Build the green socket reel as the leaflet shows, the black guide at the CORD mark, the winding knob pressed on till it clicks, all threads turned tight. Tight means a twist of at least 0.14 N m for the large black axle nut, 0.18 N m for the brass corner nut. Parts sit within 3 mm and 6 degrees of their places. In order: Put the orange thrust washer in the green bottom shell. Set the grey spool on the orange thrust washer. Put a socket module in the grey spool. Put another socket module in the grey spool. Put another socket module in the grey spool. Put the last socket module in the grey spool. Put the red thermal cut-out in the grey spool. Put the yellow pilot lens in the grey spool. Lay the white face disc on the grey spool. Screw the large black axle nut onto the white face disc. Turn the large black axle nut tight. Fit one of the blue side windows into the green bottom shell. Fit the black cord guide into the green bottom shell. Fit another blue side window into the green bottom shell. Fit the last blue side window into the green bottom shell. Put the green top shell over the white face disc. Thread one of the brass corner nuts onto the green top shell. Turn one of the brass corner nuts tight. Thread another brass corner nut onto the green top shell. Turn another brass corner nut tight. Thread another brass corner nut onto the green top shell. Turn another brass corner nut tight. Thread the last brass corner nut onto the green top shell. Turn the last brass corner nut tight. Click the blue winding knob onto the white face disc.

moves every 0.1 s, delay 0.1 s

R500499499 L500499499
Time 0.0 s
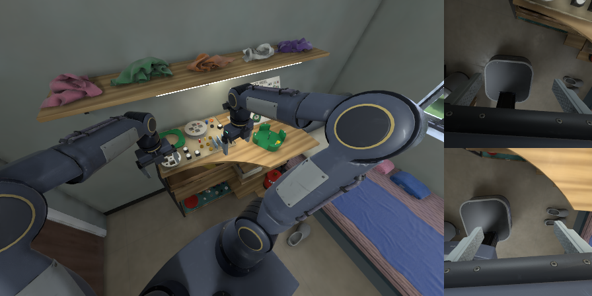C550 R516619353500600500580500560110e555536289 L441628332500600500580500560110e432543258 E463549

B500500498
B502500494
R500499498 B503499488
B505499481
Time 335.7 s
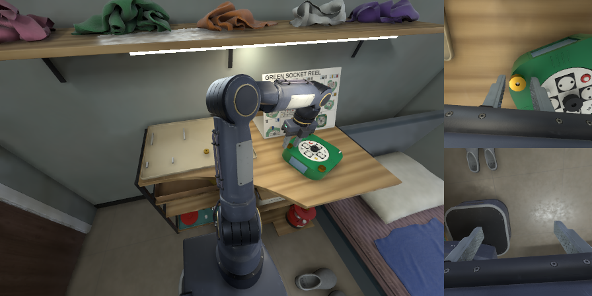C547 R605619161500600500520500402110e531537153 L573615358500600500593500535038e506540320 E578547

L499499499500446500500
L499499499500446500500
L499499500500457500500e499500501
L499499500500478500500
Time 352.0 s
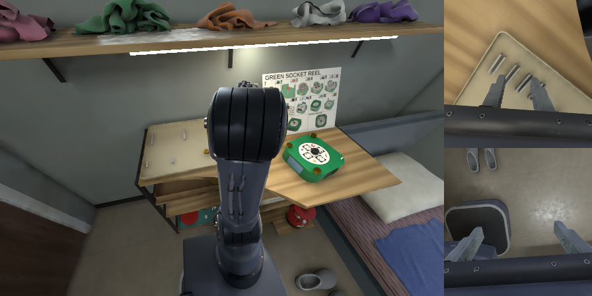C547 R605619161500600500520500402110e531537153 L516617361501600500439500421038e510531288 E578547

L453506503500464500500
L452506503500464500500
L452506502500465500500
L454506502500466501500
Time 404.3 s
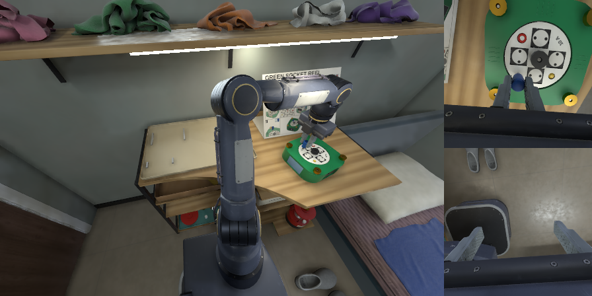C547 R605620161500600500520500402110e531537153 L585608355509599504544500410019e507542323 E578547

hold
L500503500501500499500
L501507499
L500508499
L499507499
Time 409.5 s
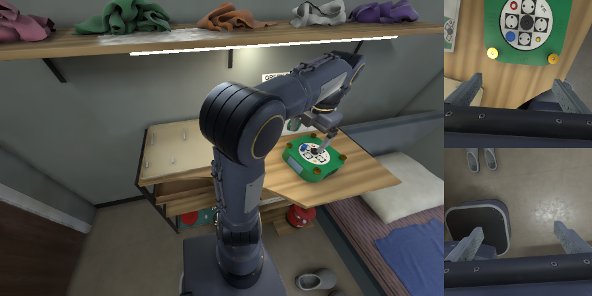C547 R605619161500600500520500402110e531537153 L573590342510599505544500410110e507531290 E578547

done
